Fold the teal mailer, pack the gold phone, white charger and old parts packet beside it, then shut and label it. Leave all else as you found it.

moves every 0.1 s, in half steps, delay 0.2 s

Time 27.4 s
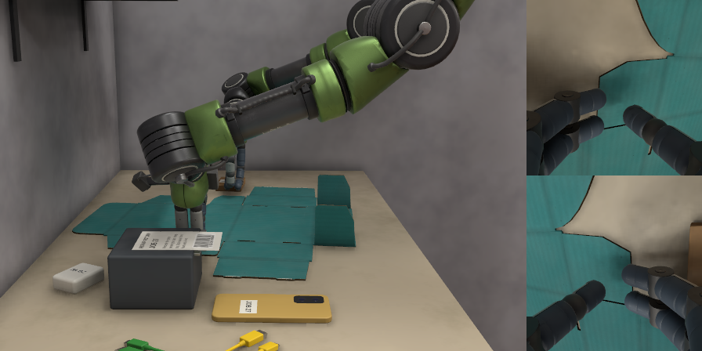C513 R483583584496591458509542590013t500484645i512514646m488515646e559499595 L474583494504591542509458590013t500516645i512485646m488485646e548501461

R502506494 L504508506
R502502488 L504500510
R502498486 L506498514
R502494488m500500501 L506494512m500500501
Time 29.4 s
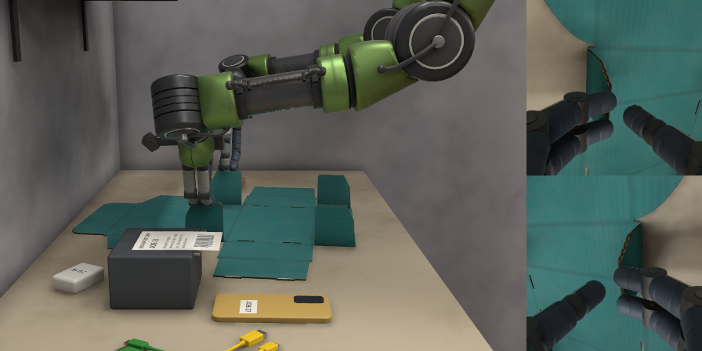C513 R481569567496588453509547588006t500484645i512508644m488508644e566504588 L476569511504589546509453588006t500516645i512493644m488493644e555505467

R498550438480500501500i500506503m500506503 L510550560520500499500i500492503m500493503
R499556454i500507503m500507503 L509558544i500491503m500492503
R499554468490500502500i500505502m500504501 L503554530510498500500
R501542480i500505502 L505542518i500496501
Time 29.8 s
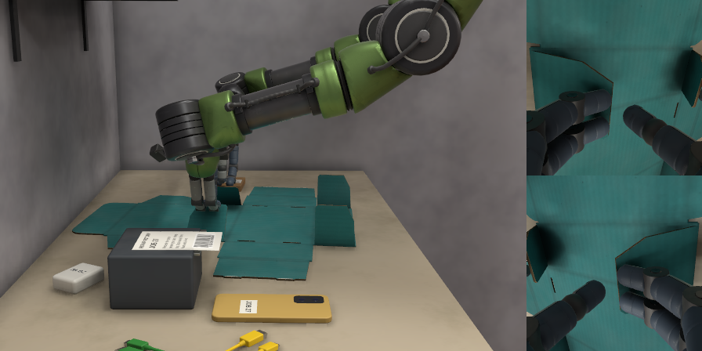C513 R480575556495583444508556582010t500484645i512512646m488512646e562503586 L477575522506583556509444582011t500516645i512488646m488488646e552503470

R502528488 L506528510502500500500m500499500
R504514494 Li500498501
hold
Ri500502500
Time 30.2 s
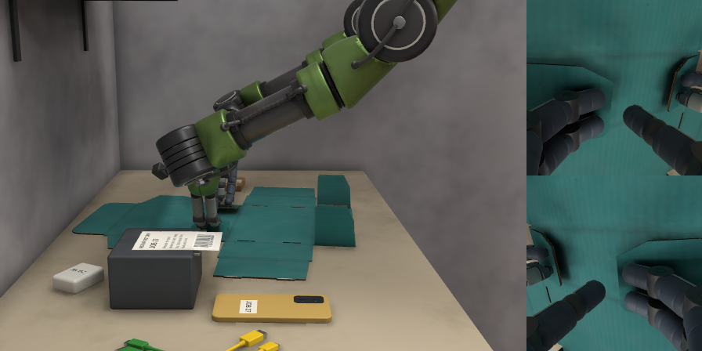C513 R480582553495581441508559580013t500484645i512515648m488515647e555498586 L477582525506581558508442581014t500516645i512484647m488485647e545499471

hold
Li500500501
Ri500501500 L502498500i500501500
hold
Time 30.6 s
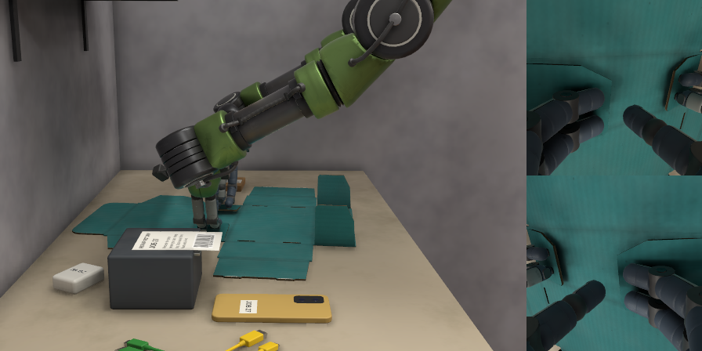C513 R480582552495581441508559580013t500484645i512516647m488515647e554497586 L477582526506581558509442581014t500516645i512484647m488485647e544498472

hold
Ri500501499
hold
Li500500499
R504496498i500499500 L504498500
hold
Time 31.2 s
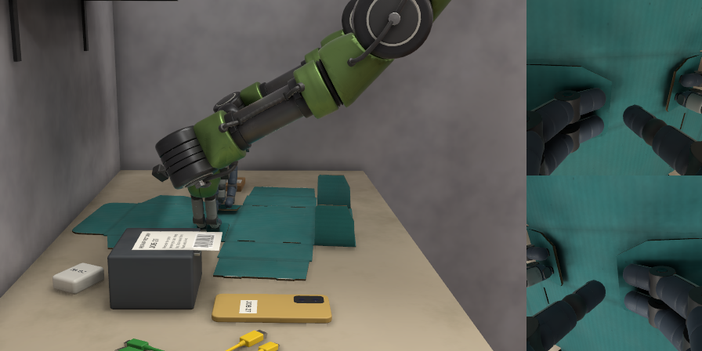C513 R480582552495581441508559580013t500484645i512516646m488515647e554497586 L477582526506581558509442581014t500516645i512485647m488485647e543498472

hold
hold
hold
R504480504 L502480494
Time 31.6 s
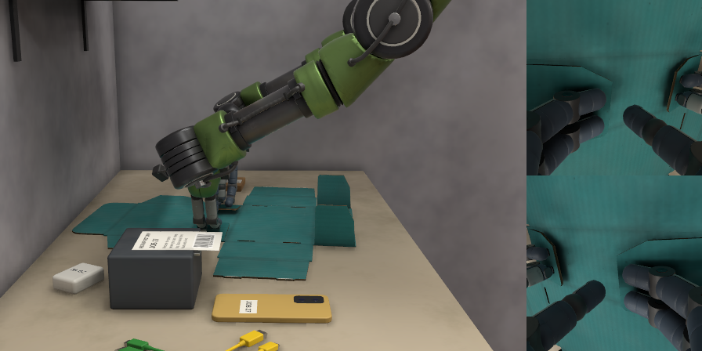C513 R480582552495581441508559580013t500484645i512515646m488514647e554498586 L477582526506581558509442581013t500516645i512485646m488485646e543498472

R504462510 L502462488
R503446522506500500500 L501446478496500500500
R507438532510500500500m500500499 L501438468490500502500
R509442544514500498500 L499440454486500502500
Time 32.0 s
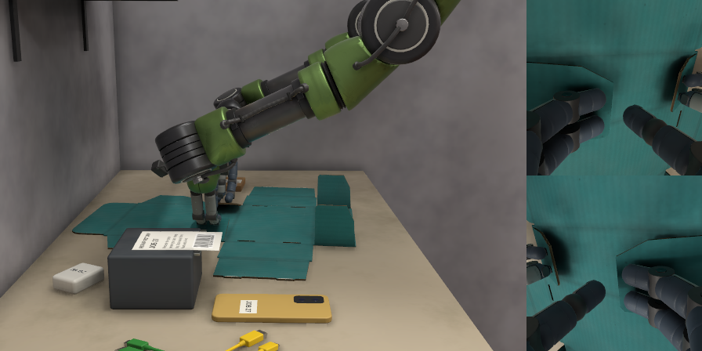C513 R480579553495581442508559581013t500484645i512515646m488514647e557499586 L477579525506581558509442581013t500516645i512485646m488485646e546500471

R508450554516500498500 L498448444484500502500
R508464562518500499500m500500501 L496464438484498502500
R508476564516500498500 L496476436484500502500
R508476554 L496478444
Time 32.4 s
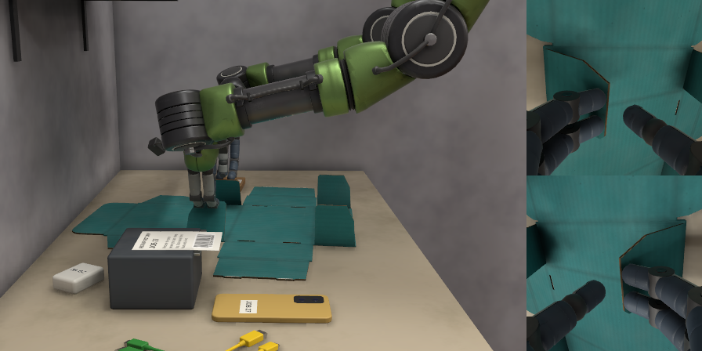C513 R481571561495585448508552585013t500484645i512515646m488514646e565504586 L477571517505585552509448585013t500516645i512485646m488485646e554504469

R511474548506502498500t500495500i500505500m500505500 L501472456494500502500
R520478551502512500500 L521466481500498504500
R536488563500526500500 L542464505502496508500
R556506578500538500500 L567472536502496510500
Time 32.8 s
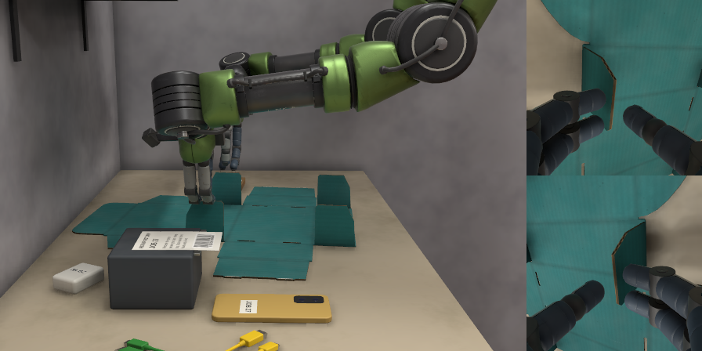C513 R482567570495588453509547588017t500482645i512516646m488516647e567505588 L476567509504588547509453588013t500516645i512485646m488485646e556505467

R571520590500546500500 L586486563498498510500
R583534597502550500500 L594512581496500510500
R589542599502552500500 L595536593492500510500
R589548595502552498500 L591558595490500508500
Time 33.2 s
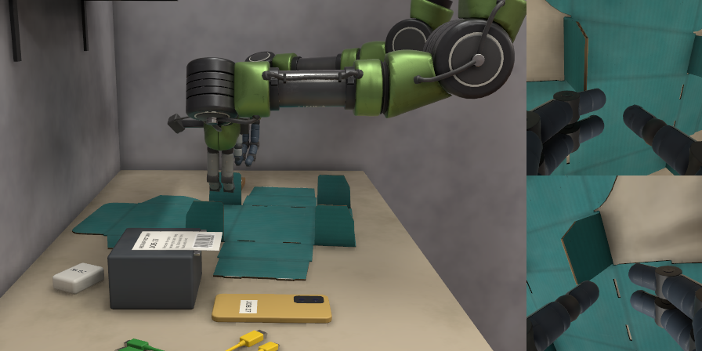C513 R490568582486588455527547584023t500480645i512519646m488519647e578509588 L486563515499588547510454588013t500516645i512485646m488485646e568510467

R585546589502550498500 L585570593488500508500
R576542576502548500500 L572568580490502506500
R562534562502544500500 L558558564492502506500
R543522539502530500500 L537538541494502504500
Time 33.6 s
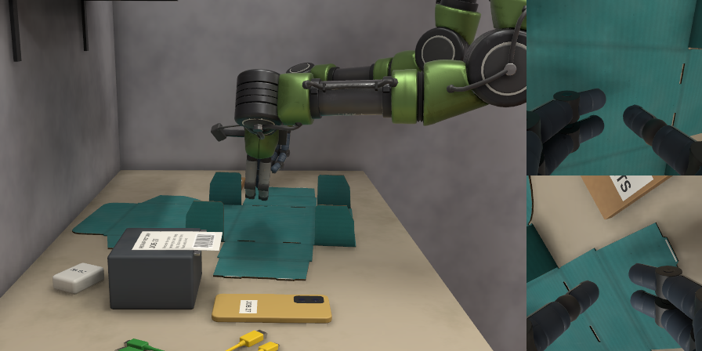C513 R504575598475588461550547573023t500480645i512520646m488519647e594513585 L500572530495591541512460591013t500516645i512485646m488485646e582514469

hold
L508508506
hold
hold
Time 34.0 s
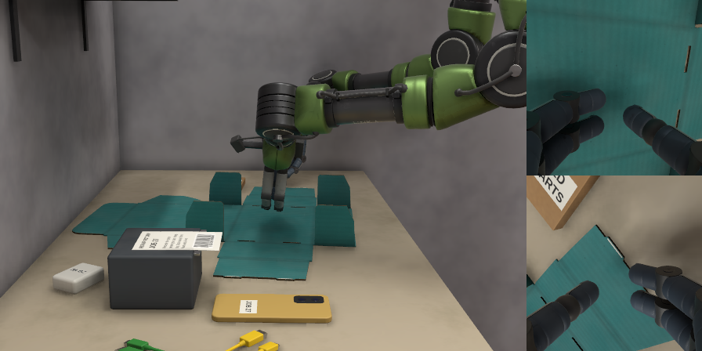C513 R510579604468589466561546565023t500480645i512520646m488519647e602514581 L505579536494592538514463592013t500516645i512485646m488485646e586514470

hold
R502516500500502500500 L502516498
R500532500 L502532498502498498500
R500536500 L502542498
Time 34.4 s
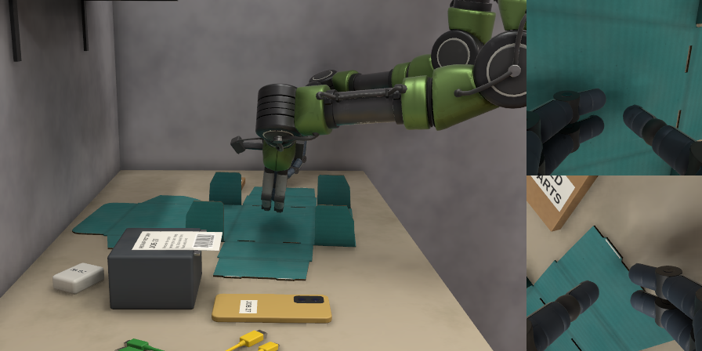C513 R510579605468589466561546565023t500480645i512520646m488519647e602515581 L505579536494592538514463592013t500516645i512485646m488485646e586514470

R500530500 L502542500
R500518494 L500528500
R500508488
R500502484 L502508498
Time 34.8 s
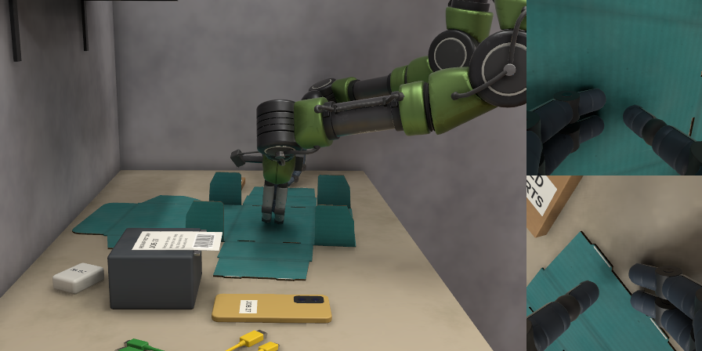C513 R510585605468589467562546564023t500480645i512520646m488519647e601514582 L505585537494592539513462592013t500516645i512485646m488487646e584514471

R501500482 Li500500501m500496502
R500494486 Lm500495503
R502490488m500498500 Lm500494503
R502484490 Li500498502m500493504
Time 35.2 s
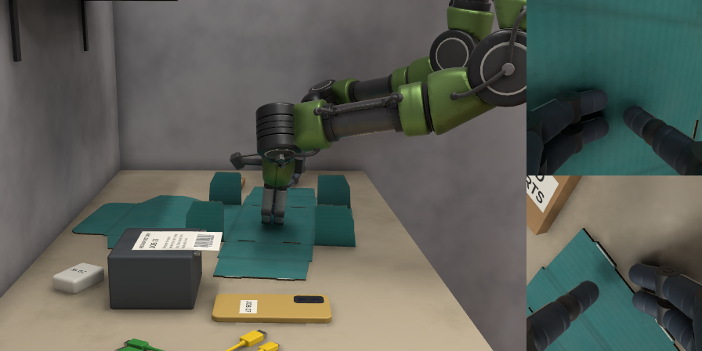C513 R509585603468589467561546564024t500480645i512520646m488521647e601514582 L505586536494592538513462592011t500516645i512487646m488489644e583514471

R502478490m500495499 Li500497502m500492504
R502472490m500493498 Lm500491505
R502466486m500492498 Li500496501m500490504
R501458480m500491497 Li500496501m500490504
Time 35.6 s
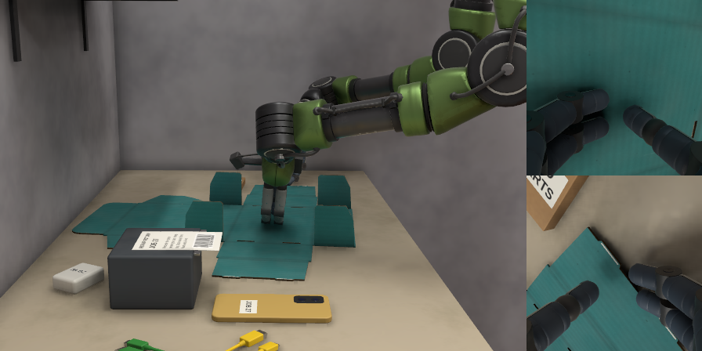C513 R509582602468589467561546564025t500480645i512520646m488524648e602515581 L505586536494592538513462592010t500516645i512487646m488489645e583514471

R499454472m500490497 L504508500m500489504
R499452462m500489497 Li500496501m500489504
R497452454m500488497 Lm500488504
R498458448m500487497
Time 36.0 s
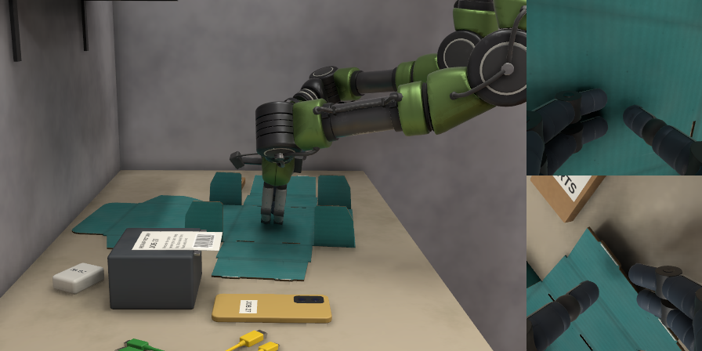C513 R509576600468589467561545565025t500480645i512520646m488524647e604515579 L505585536494592538513463592012t500516645i512486647m488488645e583514471

R496462442498498500500m500487497 Lm500488504
R496456436498486502500m500489498 Lm500488505
R494444430498472502500m500498500 Lm500487505
R494434422498458502500m500505502 Lm500486505
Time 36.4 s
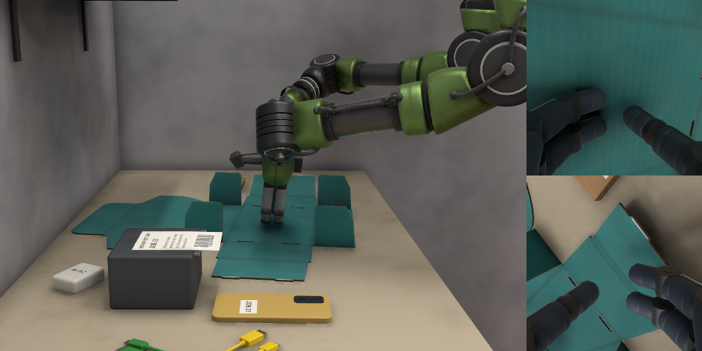C513 R509569593469589467561545565020t500480645i512520646m488514645e608515576 L505585536494592538513462592012t500516645i512485647m488488645e583514471

R495432412498452500500m500507502 Lm500485505
R495442400498450500500
R495452394500450500500m500504501 Lm500484505
R493468398500450500500
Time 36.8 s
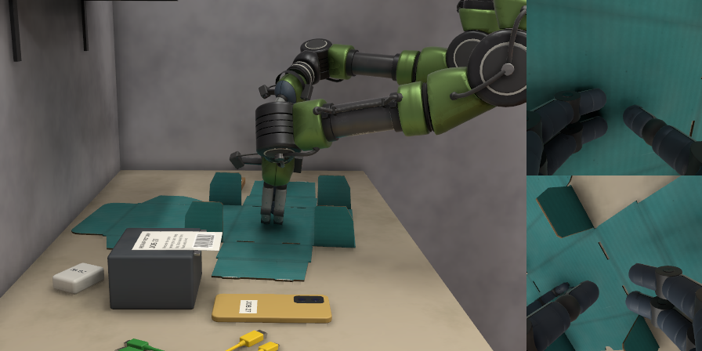C513 R508559580476589461545546576021t500480645i512520646m488517646e607515576 L505585536494592539513462592012t500516645i512485646m488488646e583514471

R495480408500450500500 Lm500483505
R496490428498454500500 Lm500483506
R500496450498458500500 Lm500482506
R501498470498472500500
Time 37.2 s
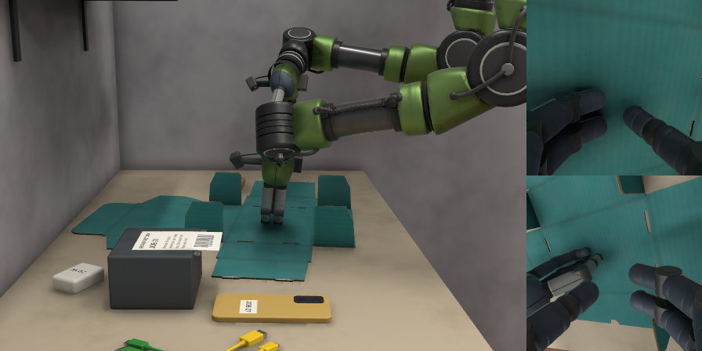C513 R507554564488589456523546586023t500480645i512520646m488519647e601515578 L505585536494592539513462592012t500516645i512485647m488488646e583514471

Li500498501m500481505
hold
Li500499501m500480505
hold
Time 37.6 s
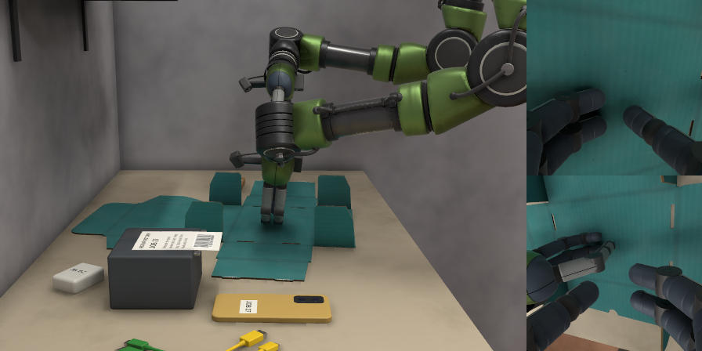C513 R507554559495589454510546588023t500480645i512520646m488519647e596514579 L505585536495592539512462592013t500516645i512485647m488487646e583514471

hold
Lm500479506
hold
R500502500
Lm500478505
Li500500501
R500500500 Li500501500
hold
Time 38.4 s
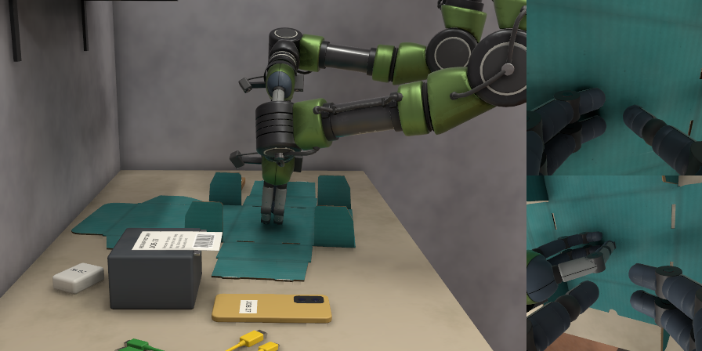C513 R507554559495589454509546588023t500480645i512520646m488519647e595514579 L505585536494592539512462592013t500516645i512485647m488487646e583514471

Lm500477505
hold
R500500504500502500500t500496500i500504500m500505500 Li500500499
R501506522500512500500t500494500i500506500m500506500 Lm500476505
R503514546500526500500 Lm500476506
R506526578500538500500
R509534604500546500500 Lm500475505
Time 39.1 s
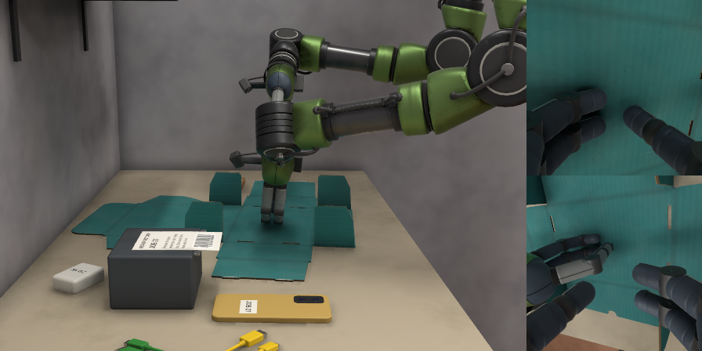C513 R507555561493589454512546588031t500476645i512523646m488523647e595514579 L505585537495592539512462592012t500516645i512486646m488487646e583514471

R508542622500550500500
R510550630502552500500 Lm500475505
R510556632502552500500
R510560628502552500500 Lm500475506
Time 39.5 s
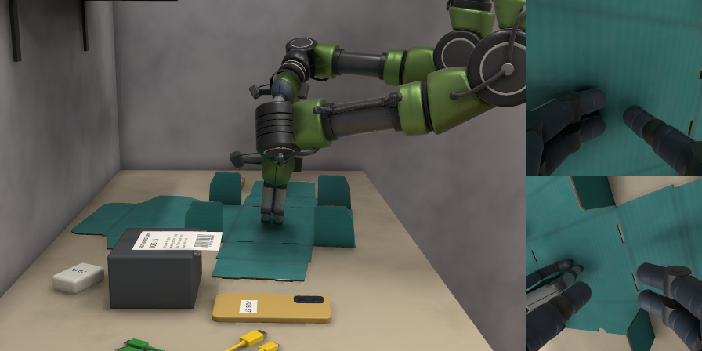C513 R508560577483588456534547582034t500474645i512525646m488525647e601515579 L505585537494592539512462592013t500516645i512486646m488486646e583514471

R511564612502550500500
R509568592502544500500 Lm500474506
R506570560502530500500
R505568530
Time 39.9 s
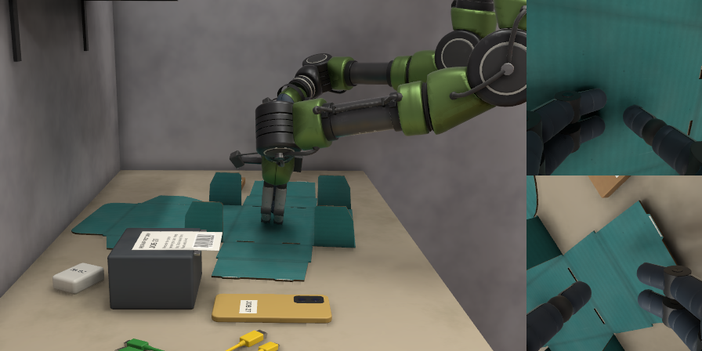C513 R508570597471588463555547569034t500474645i512525646m488525647e603515580 L505585537495592539512462592013t500516645i512486646m488486646e583514471

R502562508502508500500 Lm500474506
R500552498
R500536488
R499520482 Lm500473506
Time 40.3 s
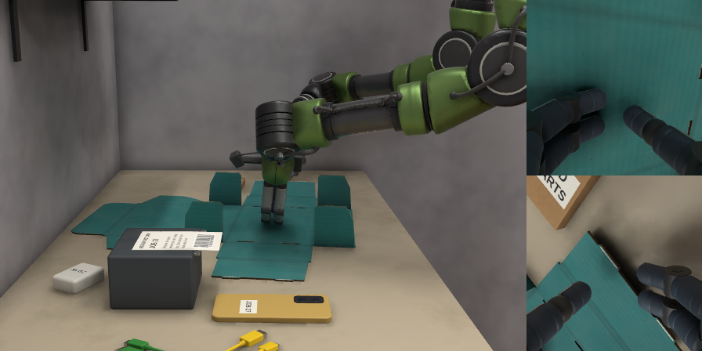C513 R509581603468588466562547563034t500474645i512525646m488525647e602515581 L505585537495592539512462592013t500516645i512486646m488486646e583514471

R499508478
R499502476
R499490480
R501480482
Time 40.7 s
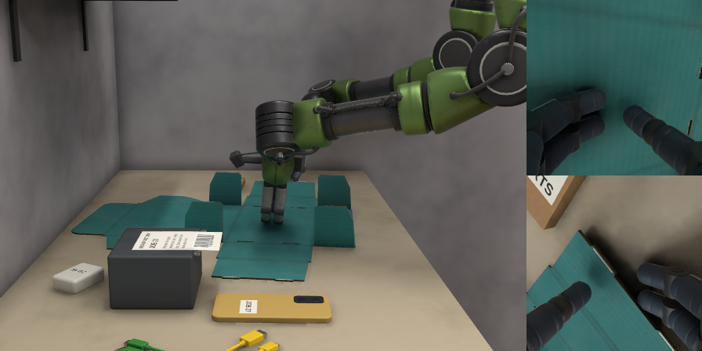C513 R509584600467589467562546563034t500474645i512525646m488525647e602515580 L505585537495592539512462592013t500516645i512486646m488486646e583514471

R498466484
R499454482500498500500
R499444476500492500500 Lm500473506
R499436466500484500500
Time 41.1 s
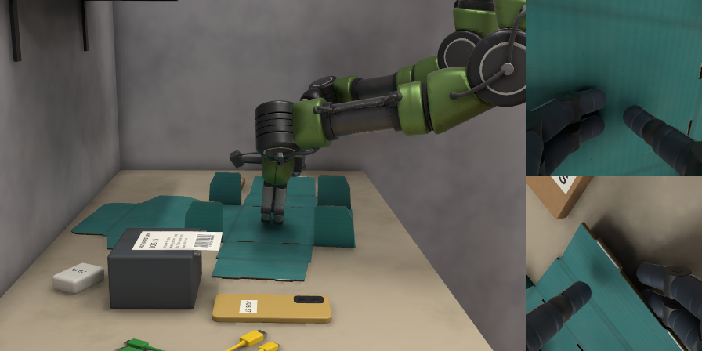C513 R508581598467589467562546563035t500474645i512525646m488525647e604515579 L505585537495592539512462592013t500516645i512486646m488486646e583514471

R497428452500474500500
R498422438500464500500 Lm500472506
R496420420500456500500
R495422406500452500500m500498499
